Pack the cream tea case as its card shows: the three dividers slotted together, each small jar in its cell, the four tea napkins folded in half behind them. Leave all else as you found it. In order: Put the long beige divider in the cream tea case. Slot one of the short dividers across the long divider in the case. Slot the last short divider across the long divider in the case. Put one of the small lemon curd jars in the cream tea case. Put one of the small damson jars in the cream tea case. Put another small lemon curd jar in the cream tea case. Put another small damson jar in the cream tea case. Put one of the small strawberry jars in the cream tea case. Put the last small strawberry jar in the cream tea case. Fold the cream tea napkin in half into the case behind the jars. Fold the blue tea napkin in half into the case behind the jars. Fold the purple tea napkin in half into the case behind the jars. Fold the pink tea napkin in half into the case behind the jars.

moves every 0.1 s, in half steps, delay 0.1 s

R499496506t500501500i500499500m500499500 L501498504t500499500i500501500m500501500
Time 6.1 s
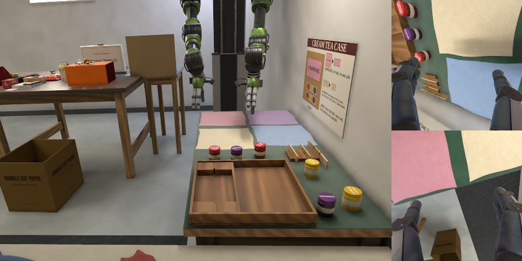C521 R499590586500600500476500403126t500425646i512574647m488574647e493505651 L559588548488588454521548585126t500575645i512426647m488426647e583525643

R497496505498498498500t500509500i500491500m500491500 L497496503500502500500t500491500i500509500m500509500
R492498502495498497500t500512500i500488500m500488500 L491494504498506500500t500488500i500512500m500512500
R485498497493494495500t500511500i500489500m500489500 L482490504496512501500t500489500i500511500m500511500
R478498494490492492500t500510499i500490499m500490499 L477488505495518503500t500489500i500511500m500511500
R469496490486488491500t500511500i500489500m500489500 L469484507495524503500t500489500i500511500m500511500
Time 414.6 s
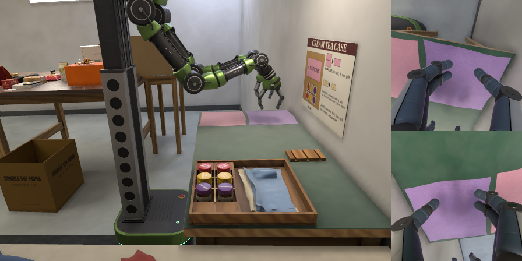C521 R589597586497600499401497511062t500460645i512539646m488539647e491559566 L592597638496600499600504503038t500540646i512485647m488485647e493560653

hold
Ri500490501m500489501
Ri500492502m500491502
Ri500491501m500491501
Ri500490500m500490500
Ri500489500m500489500
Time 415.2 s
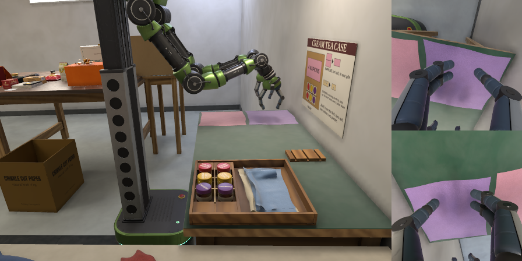C521 R589597586497600499401497511054t500460645i512532648m488531648e491559566 L592597638496600499600504503036t500540646i512487647m488487647e493560653

Ri500490500m500489500
Ri500490499m500489499
Ri500491499m500491499
Ri500493499m500494499
hold
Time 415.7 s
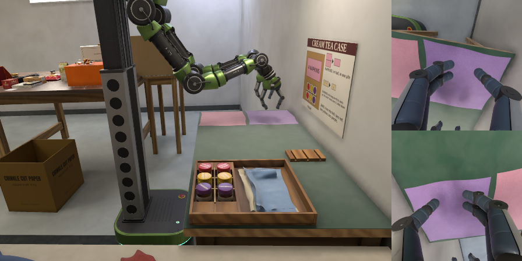C521 R589597586497600499401497511038t500460645i512516647m488515647e491559566 L592597638496600499600504503036t500540646i512487647m488487647e493560653

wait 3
R497500497
hold
hold
R499510496 L500510498
R500520498 L500520498
R500538498 L502538500500502500500
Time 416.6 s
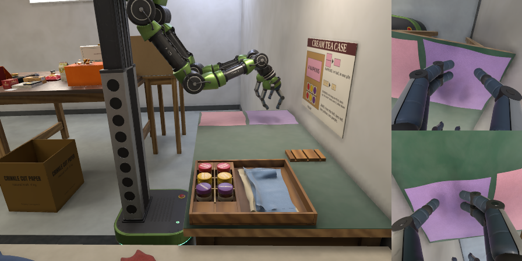C521 R589597586497600499401497511036t500460645i512513647m488513647e491559566 L592598638496600499600504503036t500540646i512487647m488487647e493560653

R500552500 L504552499500504500500
R500564500 L506562501
R502566500 L506564499500504500500
R502558500 L506558499
R500548498 L503548497
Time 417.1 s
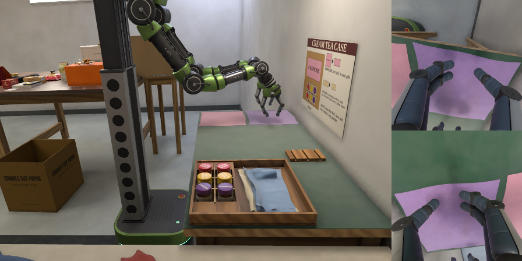C521 R590608586496600499401496511036t500460645i512513647m488513647e490559566 L593608638496600500600504501036t500540646i512487647m488487647e493560654

R500538498 L502538498500502498500
R498532498 L500530498
R498526498 L498526498
R498522498 L498522498
hold
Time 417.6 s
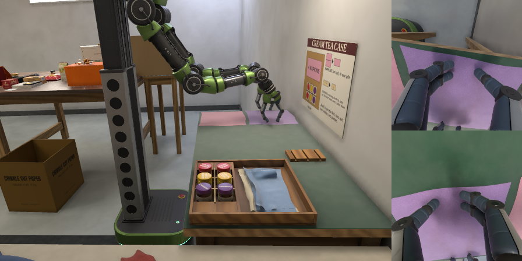C521 R590615586496600499401496511036t500460645i512513647m488513647e490560566 L594615638496600499600504500036t500540646i512487647m488487647e493560654

R497508497 L500508498
R497504497
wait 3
R500504498 L498506498
hold
hold
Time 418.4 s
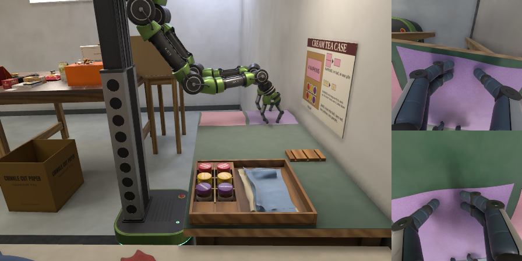C521 R590616586497600499401497511036t500460645i512513647m488513647e490560566 L594616638497600499600503500035t500539645i512487647m488487647e493560654

R498504498
hold
hold
Rt500514501
hold
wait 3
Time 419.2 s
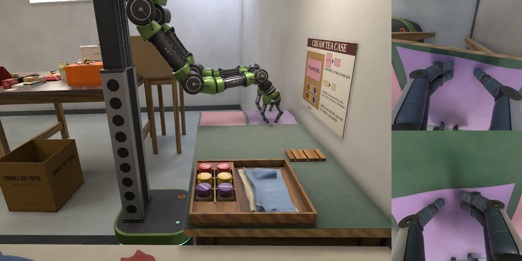C521 R590616586497600499401498511025t500470647i512513647m488513647e490560566 L594616638497600499600503500035t500539645i512487647m488487647e493560654

hold
hold
hold
hold
Lt500486501
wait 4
L493508497501500504500
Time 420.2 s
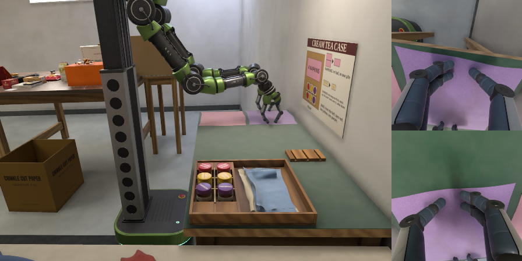C521 R591616586497600499401498511025t500471647i512513647m488513647e490560566 L594616638498600499600502500026t500530647i512487647m488487647e493560654

hold
hold
hold
R495506497500500500500 L491508498500500502500
L491506498500500500500
R493504497500500498500
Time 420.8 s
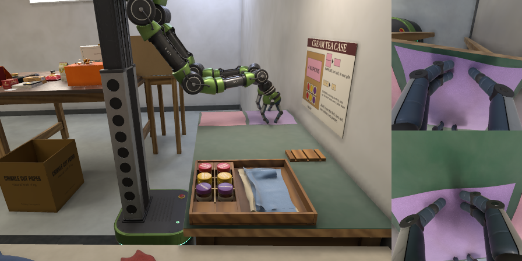C521 R591616586498600499401498511024t500471647i512513647m488513647e490560566 L595616638498600499600502500026t500530647i512487647m488487647e493560654

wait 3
R498504498
hold
hold
Rt500512500
hold
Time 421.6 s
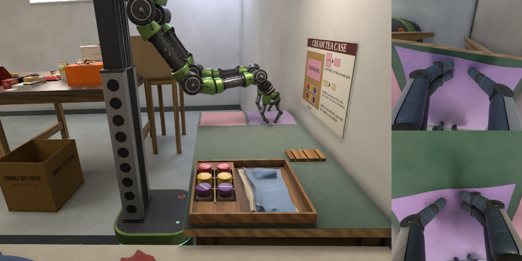C521 R590616586499600499401499511024t500472646i512513647m488513647e489560566 L594616638498600499600502500025t500529647i512487647m488487647e492560654

hold
hold
hold
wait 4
Lt500487500
hold
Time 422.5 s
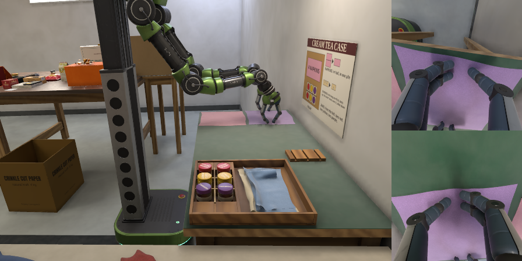C521 R590616586499600499401499511015t500481647i512513647m488513647e489560566 L594616638498600499600502500024t500529647i512487647m488487647e492560654

hold
hold
Lt500495499
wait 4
R500504498 L498506498
R505504497 L503506497
R512504498 L510506498
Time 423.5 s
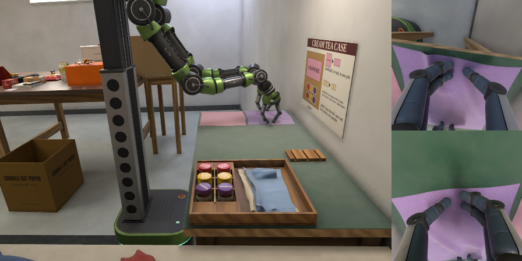C521 R591616586499600499401499511014t500481647i512513647m488513647e489560566 L594616638498600499600502500015t500519647i512487647m488487647e492560654

R516504497t500503500 L516506497
R518504496t500504500 L518506496t500497500
R520502498t500505500 L520504496t500496500
R516498497t500505500 L516498497t500495500
R510492498t500506499 L509494496t500494499
